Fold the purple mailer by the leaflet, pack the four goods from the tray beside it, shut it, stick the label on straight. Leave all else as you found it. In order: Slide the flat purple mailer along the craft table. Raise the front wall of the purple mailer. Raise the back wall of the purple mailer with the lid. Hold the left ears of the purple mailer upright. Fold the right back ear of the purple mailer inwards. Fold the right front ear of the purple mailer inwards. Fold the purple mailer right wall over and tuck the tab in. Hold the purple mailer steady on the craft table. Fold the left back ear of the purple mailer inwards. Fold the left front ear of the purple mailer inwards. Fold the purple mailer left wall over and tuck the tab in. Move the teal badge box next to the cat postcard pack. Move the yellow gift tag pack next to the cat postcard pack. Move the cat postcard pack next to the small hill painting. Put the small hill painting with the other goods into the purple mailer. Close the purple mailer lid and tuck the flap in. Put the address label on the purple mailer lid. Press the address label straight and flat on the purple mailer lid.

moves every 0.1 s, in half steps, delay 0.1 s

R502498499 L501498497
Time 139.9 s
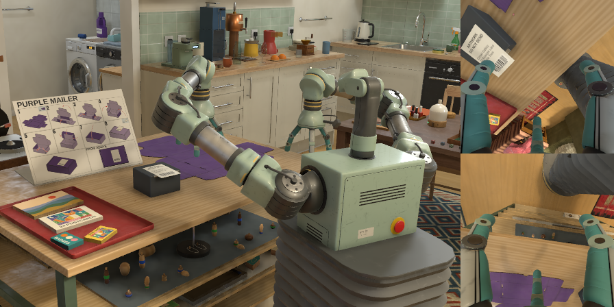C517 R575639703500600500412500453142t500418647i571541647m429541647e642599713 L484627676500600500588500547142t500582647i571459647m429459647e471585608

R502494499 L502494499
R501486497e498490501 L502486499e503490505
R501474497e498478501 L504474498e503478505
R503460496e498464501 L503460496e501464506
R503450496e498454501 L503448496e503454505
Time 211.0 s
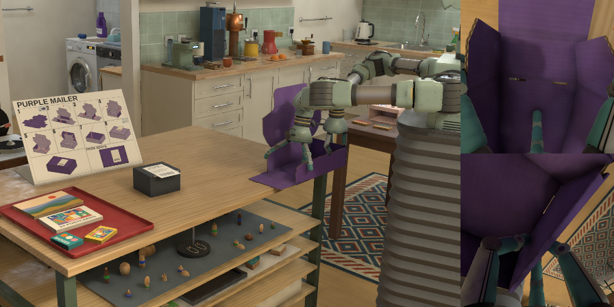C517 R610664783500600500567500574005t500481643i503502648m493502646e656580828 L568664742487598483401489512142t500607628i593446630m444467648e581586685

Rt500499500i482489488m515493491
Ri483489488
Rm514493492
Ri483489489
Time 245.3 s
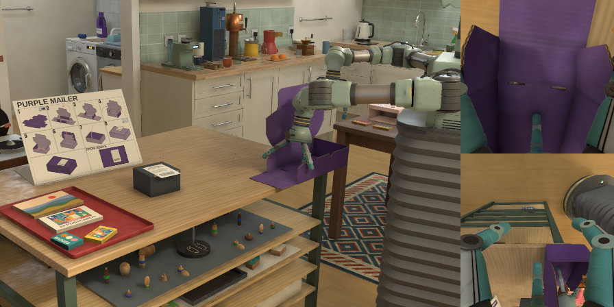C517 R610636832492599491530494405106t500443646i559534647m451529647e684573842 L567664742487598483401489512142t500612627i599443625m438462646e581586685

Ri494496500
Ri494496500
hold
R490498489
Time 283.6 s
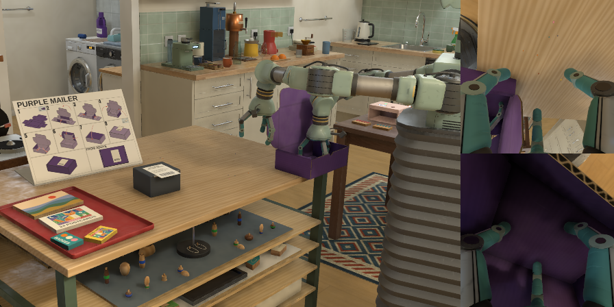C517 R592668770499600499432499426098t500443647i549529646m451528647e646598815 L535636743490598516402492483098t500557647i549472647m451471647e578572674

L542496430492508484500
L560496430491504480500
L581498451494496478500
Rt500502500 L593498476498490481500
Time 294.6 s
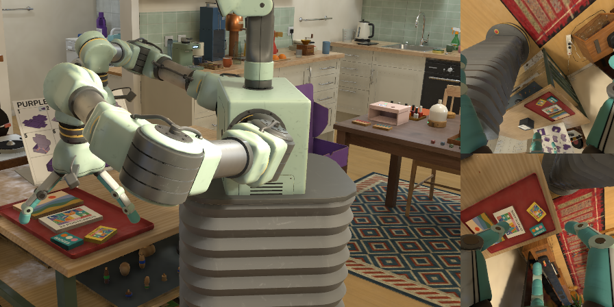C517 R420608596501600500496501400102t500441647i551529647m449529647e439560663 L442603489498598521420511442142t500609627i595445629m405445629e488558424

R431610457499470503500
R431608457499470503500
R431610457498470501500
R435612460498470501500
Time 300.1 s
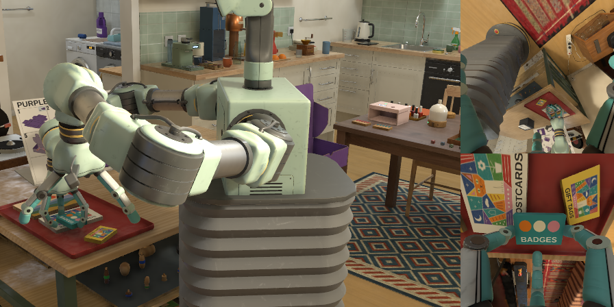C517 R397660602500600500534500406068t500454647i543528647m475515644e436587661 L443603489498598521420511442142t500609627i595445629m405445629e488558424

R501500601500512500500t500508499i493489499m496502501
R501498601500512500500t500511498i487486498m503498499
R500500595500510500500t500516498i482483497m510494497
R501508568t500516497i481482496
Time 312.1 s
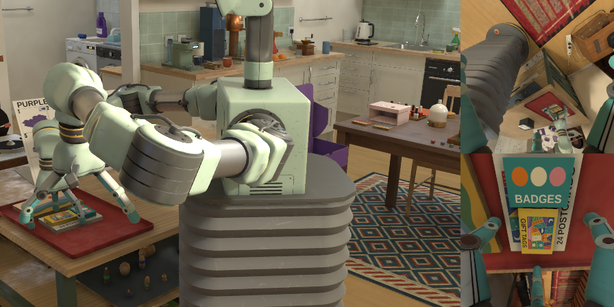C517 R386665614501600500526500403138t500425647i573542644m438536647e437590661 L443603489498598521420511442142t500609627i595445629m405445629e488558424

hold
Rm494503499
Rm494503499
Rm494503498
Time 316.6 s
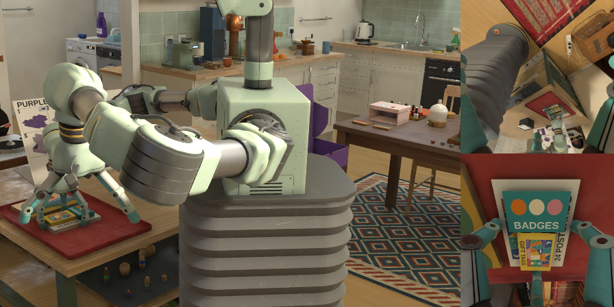C517 R391667619500600500526500403113t500432647i555532647m447530648e441590666 L443603489498598521420511442142t500609627i595445629m405445629e488558424

R486448513500498500500
R474454525500496500500
R464472537500496500500i466474495m531480496
R456486543500496500500
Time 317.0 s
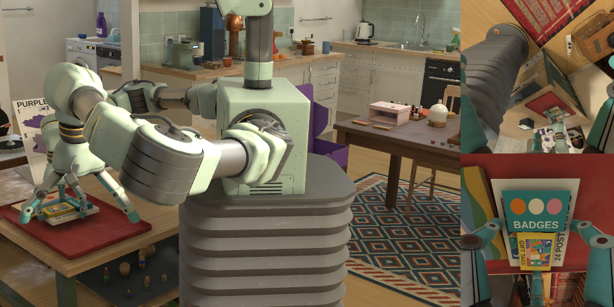C517 R388661621500600500527500404113t500431647i555532647m447530648e440586667 L443603489498598521420511442142t500609627i595445629m405445629e488558424

R451494547500494500500
R452496549i467473495
R452496549501494502500
R452496549
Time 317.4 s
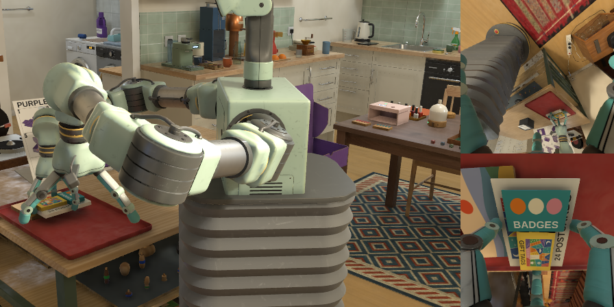C517 R381660628501600500529500404113t500431647i555531647m447529648e439586665 L443603489498598521420511442142t500609627i595445629m405445629e488558424

R452496549501494502500
R451496547
R453496546500494500500
R455498545
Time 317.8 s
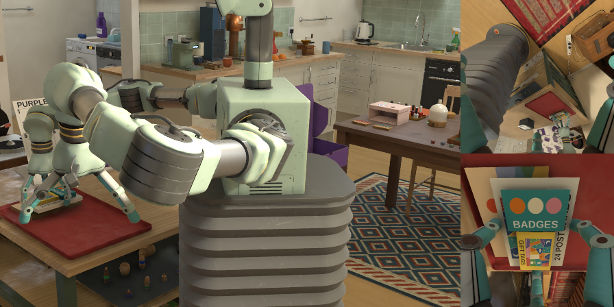C517 R371660637500600500532500405113t500431647i556531647m447529648e436586660 L443603489498598521420511442142t500609627i595445629m405445629e488558424

R469506532t500531500i467473495m529480496
R486514518501498502500
R498520505
R503520501
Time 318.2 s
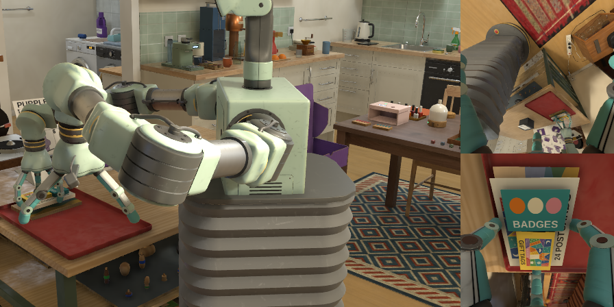C517 R366661642501600500534499406113t500431647i556530647m447529648e434587656 L442603489498598521420511442142t500609627i595445629m405445629e488558424

R504514498
hold
hold
Ri467472494m528481496
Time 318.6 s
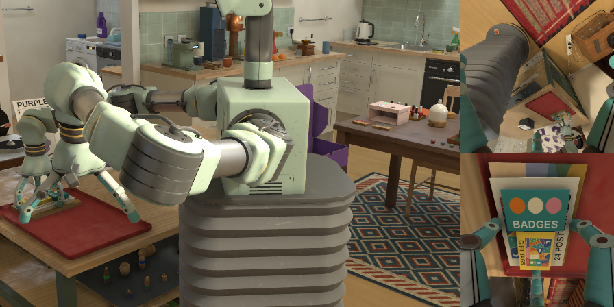C517 R366665642500600500534500406113t500431647i556530647m447529648e434589656 L443603489498598521420511442142t500609627i595445629m405445629e488558424

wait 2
Rt501531501m527481497
Rt501522502i474481498m520486498
Rt500508501i491493501m507495500
Rt500499500i501500500m500501500
Rt500498500i502501500m498501500
Rt500498500i503501500m498502500
Rt500497500i503502500m497502500
Rt500492499i510507500m488508500
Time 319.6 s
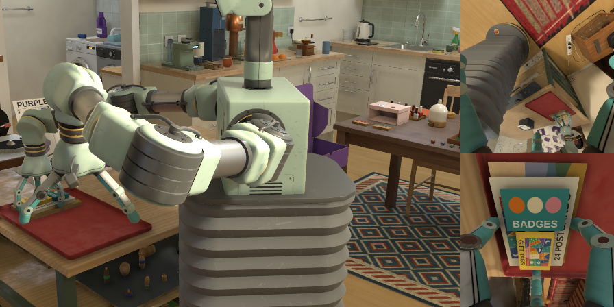C517 R366665642500600500534500406120t500426647i559532647m445530648e434589656 L443603489498598521420511442142t500609627i595445629m405445629e488558424

Rt500491499i513510499m483511499
Rt500493499m486509498
Rt500496499
Rt500499500
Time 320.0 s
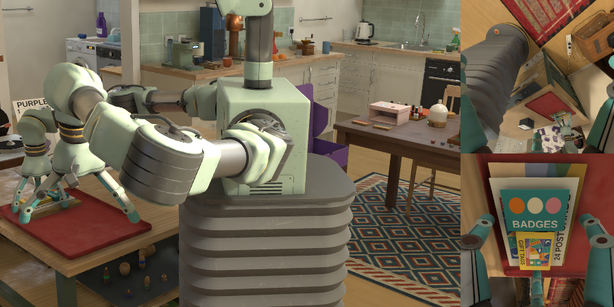C517 R366665642500600500534500406142t500417646i572541646m429540647e434589656 L443603489498598521420511442142t500609627i595445629m405445629e488558424

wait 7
R503498501
hold
R504498500
R506498499
R509498500
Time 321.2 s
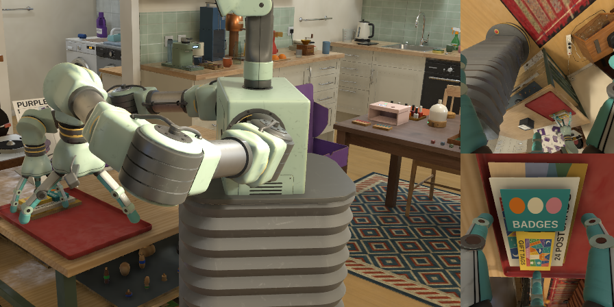C517 R366665642500600500534500406142t500416646i573542646m427541646e434589655 L443603489498598521420511442142t500609627i595445629m405445629e488558424

R511498499
R513498499
R513498499
R513498499
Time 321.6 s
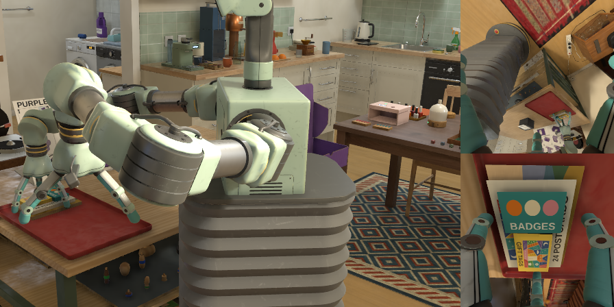C517 R367665642500600500534500406142t500416646i573542646m427541646e434589657 L443603489498598521420511442142t500609627i595445629m405445629e488558424

R513498499
R511498499
R509500500
R506504499
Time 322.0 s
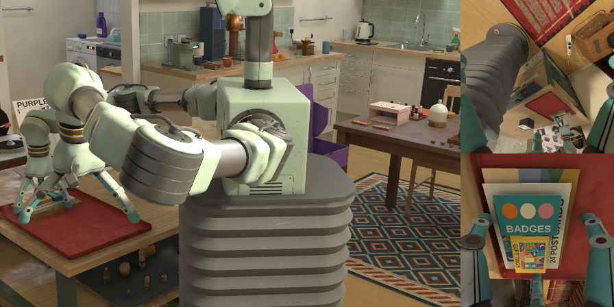C517 R368665642500600500534500406142t500416646i573542646m427541646e435589659 L443603489498598521420511442142t500609627i595445629m405445629e488558424

R504506500
R504506498
R506504495
R512502492
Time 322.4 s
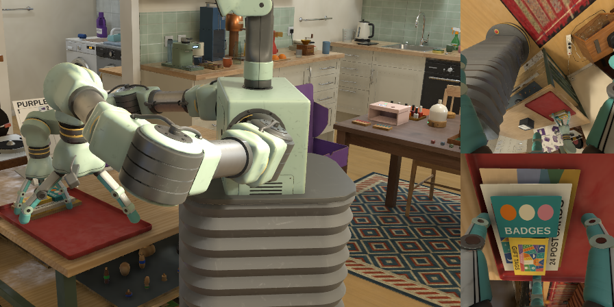C517 R369666642500600500534501406142t500414645i573542646m427541646e436590659 L443603489498598521420511442142t500609627i595445629m405445629e488558424

R514502491t500502501
R515500491t500504501
R517500490
R517498490t500505502
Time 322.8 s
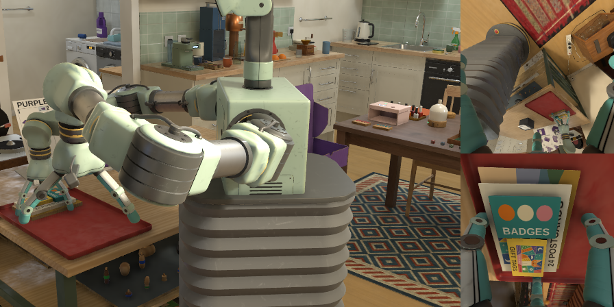C517 R370666641500600501535501406142t500414644i573542646m427541646e436590660 L443603489498598521420511442142t500609627i595445629m405445629e488558424

R514498491
R507498497t500504502
R499500503t500504502
R493502508t500504502
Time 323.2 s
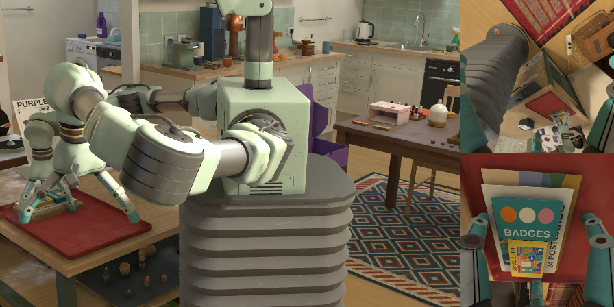C517 R371666640500600501534501406142t500416645i573542646m427541646e437590661 L443603489498598521420511442142t500609627i595445629m405445629e488558424

R489504505
R491504500t500503501
R493502494
R495502494t500498499
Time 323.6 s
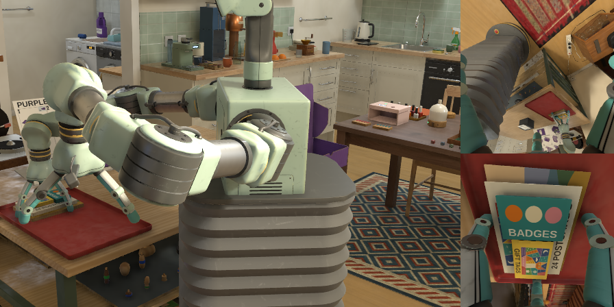C517 R369668640500600500534500406142t500419647i573542646m427541646e436590659 L443603489498598521420511442142t500609627i595445629m405445629e488558424

hold
R499500498
hold
Rt500499500
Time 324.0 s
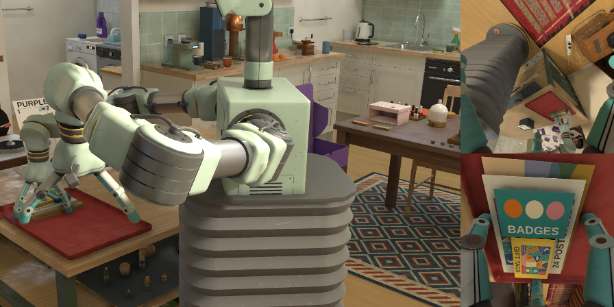C517 R369668639500600500534500406142t500417646i573542646m427541646e435591658 L443603489498598521420511442142t500609627i595445629m405445629e488558424

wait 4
R504496500
hold
hold
hold
Rt500507501i495497501m506497501
hold
hold
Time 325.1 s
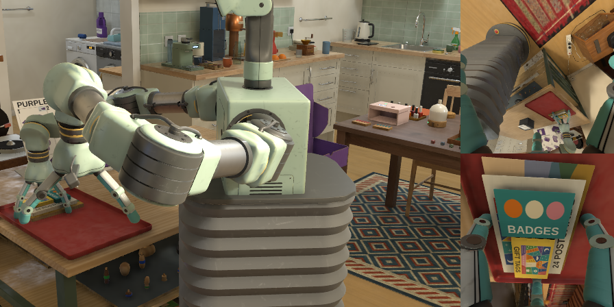C517 R369668639500600500534500406142t500420647i570540646m431540647e435591658 L443603489498598521420511442142t500609627i595445629m405445629e488558424

Rt500499500i496498500m504498500
Ri496498500m504498500
Ri496498500m504498500
Ri501500500m504498500
Rm504498500
Rm504498500
Rm504498500
Rm504498500
Rt500506501i493496502m506497501
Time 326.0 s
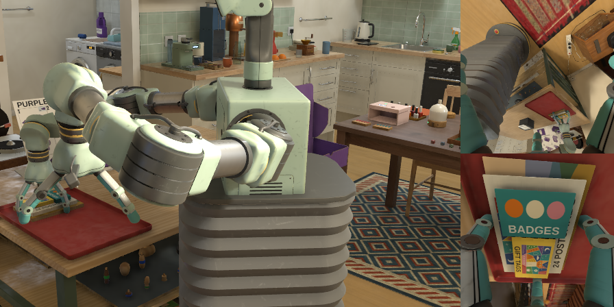C517 R368668639500600500534500406135t500420647i567538646m440535646e435591658 L443603489498598521420511442142t500609627i595445629m405445629e488558424

Rt500518504i478488504m520488502
Rt500529504i464479503m534480499
Rt500532503i461476501m539477497
Ri464475501m535479497
Rt500531503i466473500m532480497
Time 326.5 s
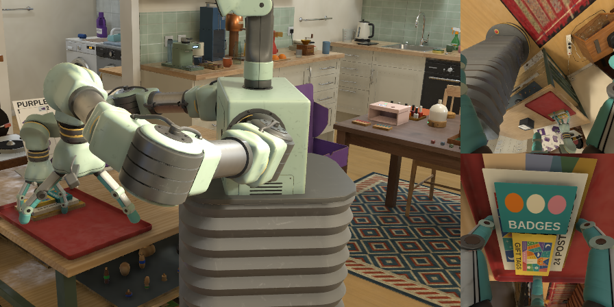C517 R368668639500600500534500406124t500424647i560539648m447532648e435591658 L443603489498598521420511442142t500609627i595445629m405445629e488558424

Ri466472500
Ri467471500
R505500502
Ri467470500m531481497
hold
Ri468469500m530481497
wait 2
Ri480481503m500499499
hold
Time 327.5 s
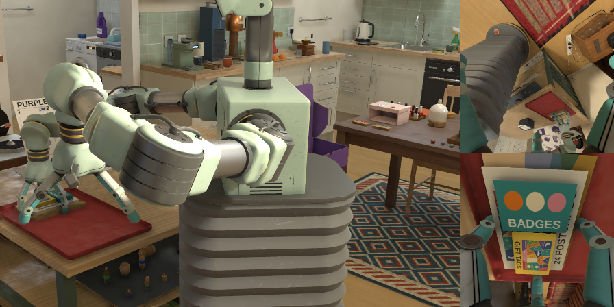C517 R369668639499600500534500406123t500424647i561538648m448531648e435591658 L443603489498598521420511442142t500609627i595445629m405445629e488558424

hold
Rt500528503i480477503m505496501
Rt500527503i480475503
Ri487483503m505496500
hold
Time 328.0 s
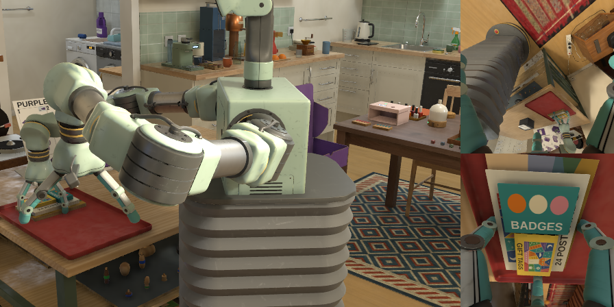C517 R369668640500600500534500406125t500427648i561542647m445533647e435591658 L443603489498598521420511442142t500609627i595445629m405445629e488558424

hold
hold
R504482498
R504464498
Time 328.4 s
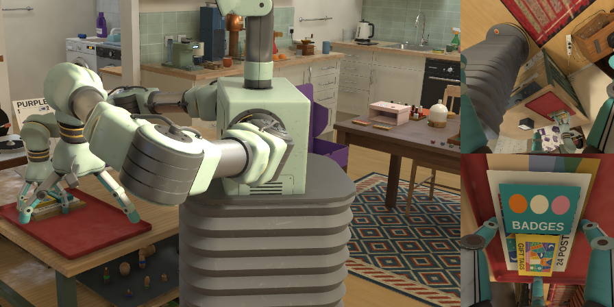C517 R369668640500600501534501406125t500429649i562543647m445533646e435591658 L443603489498598521420511442142t500609627i595445629m405445629e488558424

R502450499
R502444499
R504456498
R504472498
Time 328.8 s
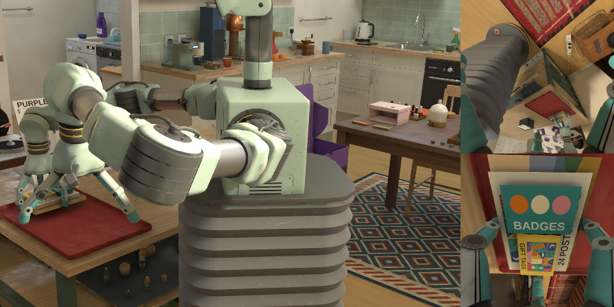C517 R369661640500600500534500406125t500431649i564544646m445534646e435587659 L443603489498598521420511442142t500609627i595445629m405445629e488558424

hold
hold
hold
R504458498500492500500
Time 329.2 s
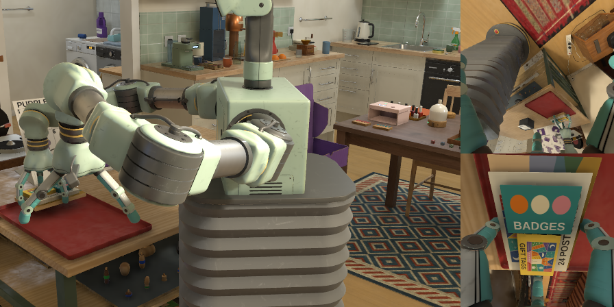C517 R369659639500600500534500406125t500431649i564544646m445534646e436586660 L443603489498598521420511442142t500609627i595445629m405445629e488558424

R511422495502484499500
R528404480502478499500
R552414460502476499500
R570436443499476498500
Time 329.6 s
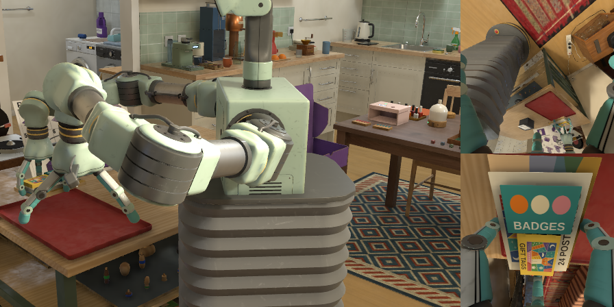C517 R372647637500600500544500410125t500431649i564544646m445533646e437578663 L443603489498598521420511442142t500609627i595445629m405445629e488558424

R582452435499476498500
R587466431499474498500
R589474430500474500500
R590478429500474500500
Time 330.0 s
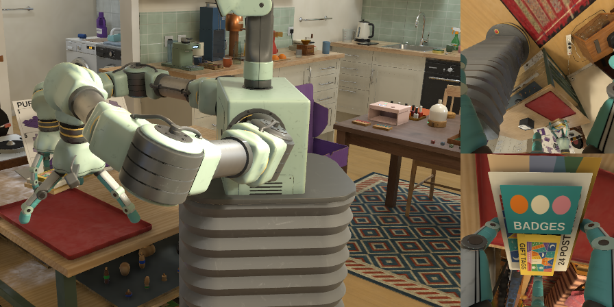C517 R384641627500600500555500417125t500431649i564544646m445533646e441575668 L443603489498598521420511442142t500609627i595445629m405445629e488558424

R590478427500476500500
R590478427499476498500
R591478426499476498500
R592478428499476498500e492486488
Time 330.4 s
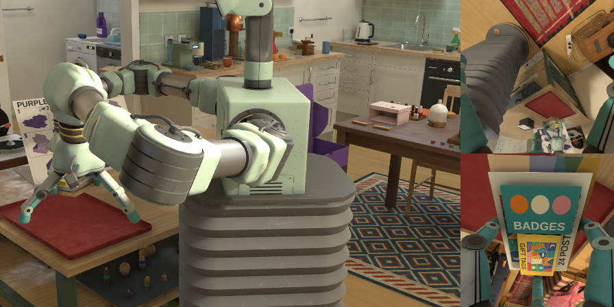C517 R398638615499600500566501425125t500431649i564544646m445533646e442574670 L443603489498598521420511442142t500609627i595445629m405445629e488558424

R590478429499474498500
R590480429501474497500
R590478429501474497500
R590478427500476500500
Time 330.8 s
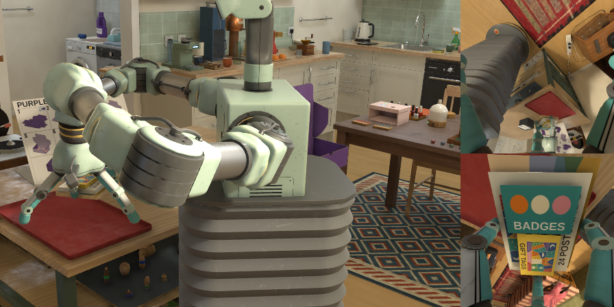C517 R413636603500600500577500436125t500431649i564544646m445533646e441572668 L443603489498598521420510442142t500609627i595445629m405445629e488559424

R590478429500476500500
R590480427499476498500
R590480429499476498500
R589480430499476498500
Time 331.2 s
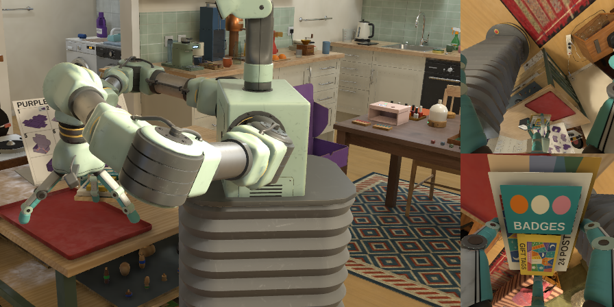C517 R428633591500600500585500447125t500431649i564544646m445533646e437570661 L443603489498598521420511442142t500609627i595445629m405445629e488558424

R586480433500476500500
R562484453
R535490475502490499500
hold
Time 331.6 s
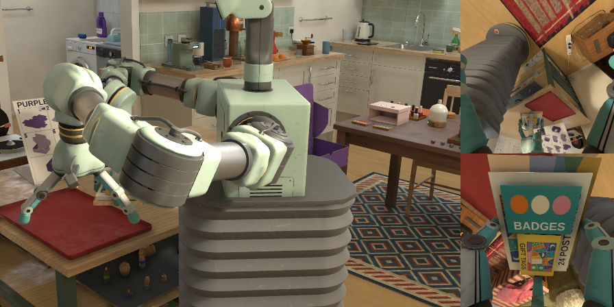C517 R440630580499600500591501458125t500431649i564544646m445534646e431569650 L443603489498598521420511442142t500609627i595445629m405445629e488558424

hold
hold
hold
hold
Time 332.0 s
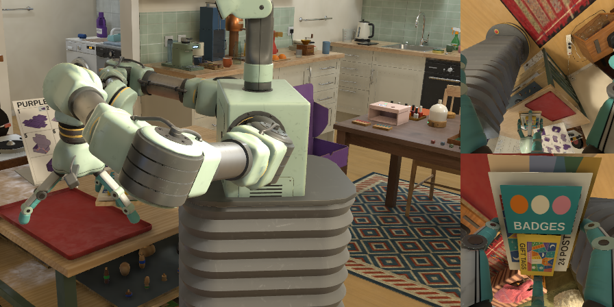C517 R441630580500600501591500459125t500431649i564544646m445533646e430569649 L443603489498598521420511442142t500609627i595445629m405445629e488558424

hold
B496497494
B490491485
B483484473
B475477463
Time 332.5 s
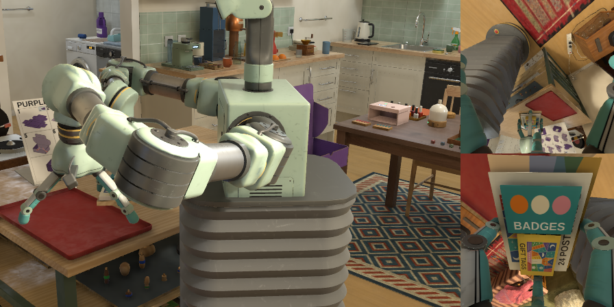C517 R442630582501600501590500457125t500431649i564544646m445533646e434569653 L442603491498598521418511443142t500609627i595445629m405445629e487559426

B468472453
B462467444
B457463436
B453460431
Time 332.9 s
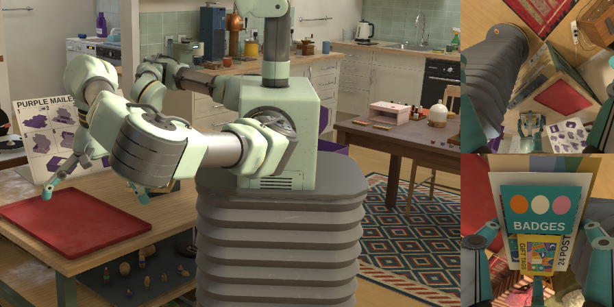C517 R459630608500600500584500445125t500431649i564544646m445534646e459569678 L446603518501598521411511455142t500609627i595445629m405445629e481558446

B450458427
B447457424
B446456422
B447456422
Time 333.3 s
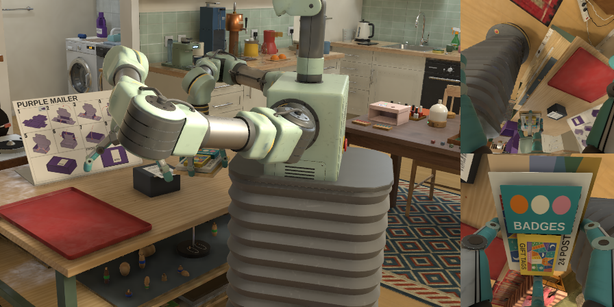C517 R490630641501600500570500429125t500431649i564544646m445534646e505569709 L459603555506598520404511475142t500609627i595445629m405445629e479559478

B449457425
B451459429
B455462434
B461467441
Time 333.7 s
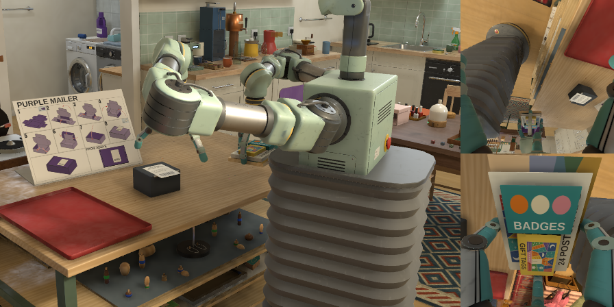C517 R536630671500600500550500413125t500431649i564544646m445534646e573569733 L484602596510598518401510499142t500609627i595445629m405445629e484558519

B467471450
B473476459
B479482470
B487488480
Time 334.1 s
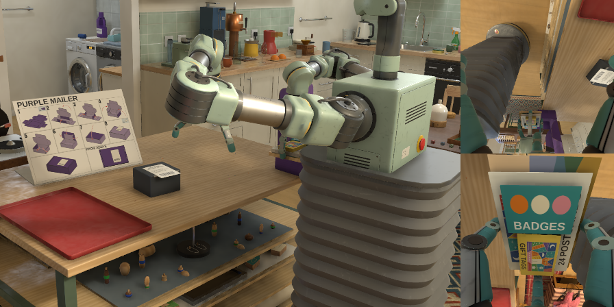C517 R562630680500600500538500408125t500431649i564544646m445534646e600569738 L501602613512598517401510512142t500609627i595445629m405445629e489559534

B494494491
B499495498
B502488500
B504477499
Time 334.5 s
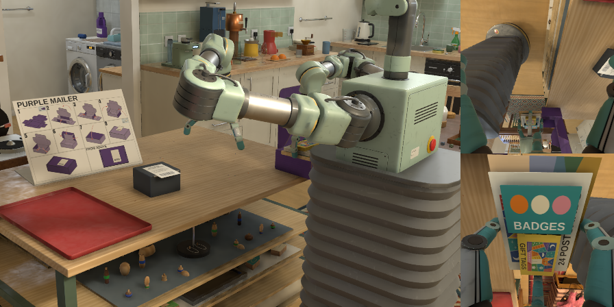C517 R569630683500600500535500406125t500431649i564544646m445534646e610569739 L506603618513598516402510516142t500609627i595445629m405445629e491559539

B504467498
B504457498
B505449497
B506443496
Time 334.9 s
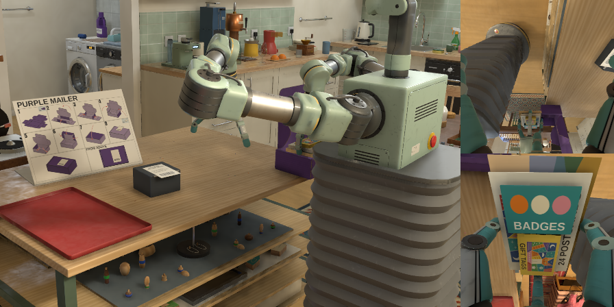C517 R576630694501600500534500406125t500431649i564544646m445534646e619569751 L512603629514598516402511517142t500609627i595445629m405445629e498558552

R499496498500500500500 B506439496
B507436496
B507435496
B507435495
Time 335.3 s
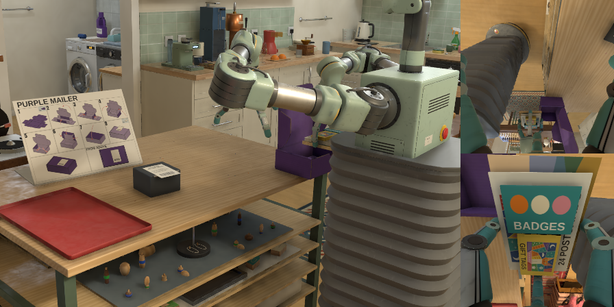C517 R594630720500600500533500406125t500431649i564544646m445534646e638569778 L529603655514598516402511518142t500609627i595445629m405445629e515559581

B507436495
B507439496
B506444497
B505450497
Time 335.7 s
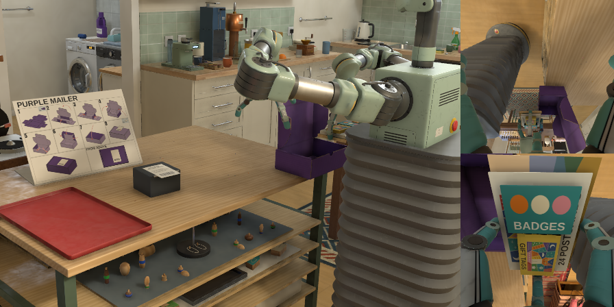C517 R608630741500600500532500405125t500431649i564544646m445534646e651569795 L543603677514598516402511519142t500609627i595445629m405445629e526559599

B504458497
B503467497
B502477498
B501487499
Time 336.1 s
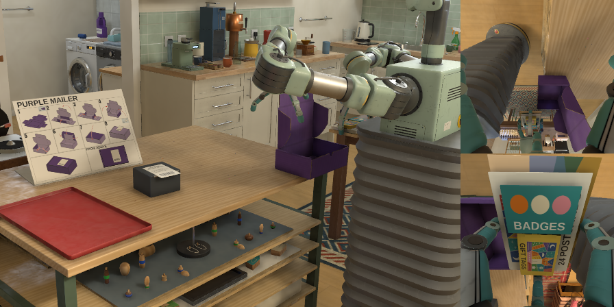C517 R620630757500600500531500405125t500431649i564544646m445534646e663569810 L554603694514598515403510520142t500609627i595445629m405445629e536559615

hold
hold
hold
hold
